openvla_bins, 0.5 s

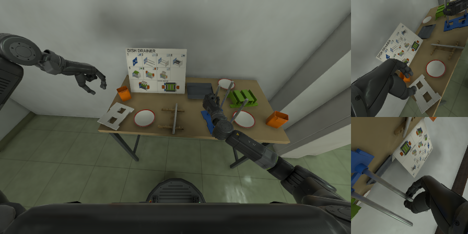R 221 -109 655, 54 -67 52, -84 -43 32, 12, tips 14 33 124, 20 60 125, 7 60 125, -11 43 56, -23 41 52. L -338 -122 508, 0 59 81, -58 66 -48, 30, tips 15 -24 124, 24 -69 125, 7 -69 125, -10 -40 66, -21 -39 60. Base. Head 0 52. Camera 629, 0 -59 -81

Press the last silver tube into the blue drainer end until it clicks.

111 147 108 128 128 128 81 129 122 128 130 135 128 128 136 128 128 127 134 129 126 132 128 128 128 128 128 128 81 128 128 128 128 128 128 128 128 128 128 128 128 128 128 128 128 128 128 128 128
